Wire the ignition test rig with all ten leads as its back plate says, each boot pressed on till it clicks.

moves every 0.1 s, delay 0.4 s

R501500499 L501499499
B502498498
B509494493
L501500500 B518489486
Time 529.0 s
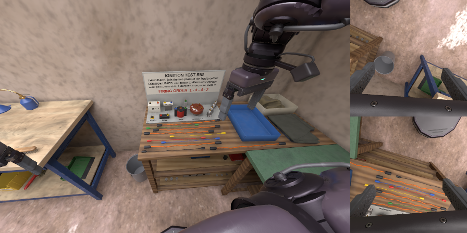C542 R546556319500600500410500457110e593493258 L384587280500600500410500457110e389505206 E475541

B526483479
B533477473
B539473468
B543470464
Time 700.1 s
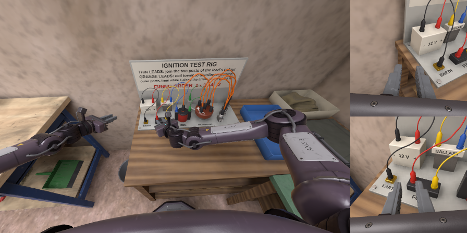C549 R483628356456542579587500549022e589569301 L411625360539542582590500457022e369555240 E497548

R516499497
R506500499
hold
hold
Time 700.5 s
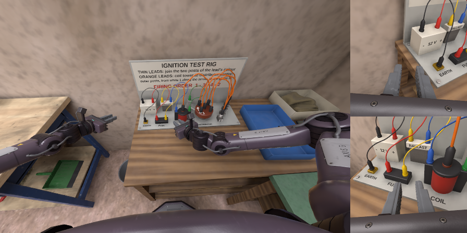C549 R503627353455542579587500549022e605563291 L410624361539542582590500457022e368555240 E497548

hold
hold
hold
hold
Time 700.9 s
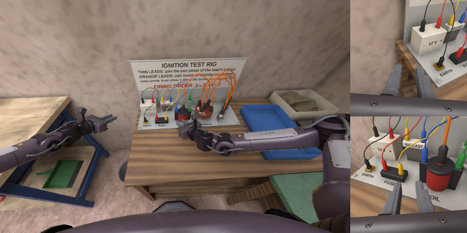C549 R505627353456542579587500549022e607563290 L410625361539542582590500457022e369555240 E497548

hold
hold
hold
hold
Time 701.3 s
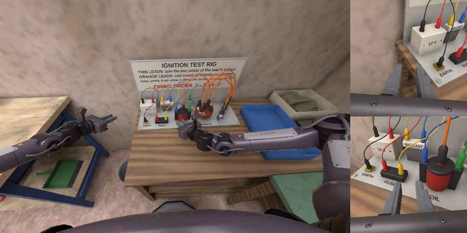C549 R505627353456542579587500549022e607563290 L410624361539542582590500457022e369555240 E497548

hold
hold
hold
hold
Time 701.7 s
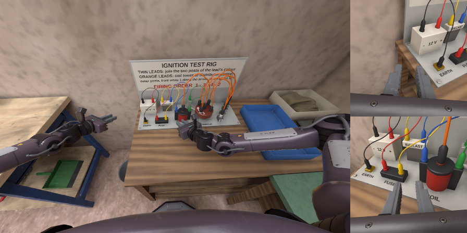C549 R505627353456542579587500549022e607563290 L410624361539542582590500457022e369555240 E497548

done
